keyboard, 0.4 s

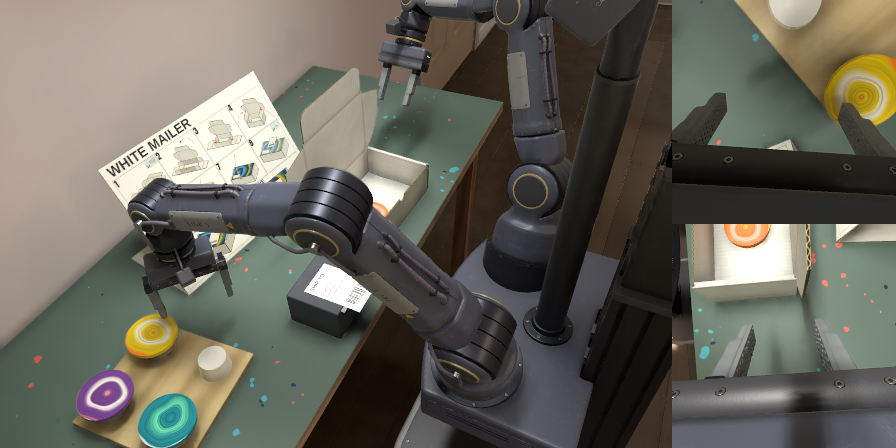R 76 712 1181, -32 81 -49, -84 0 54, 57. L -320 774 650, 1 100 -1, -94 0 -35, 110. Base. Camera 872, -6 68 73, 100 9 0

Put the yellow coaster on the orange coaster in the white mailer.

L> a77 f6 s31
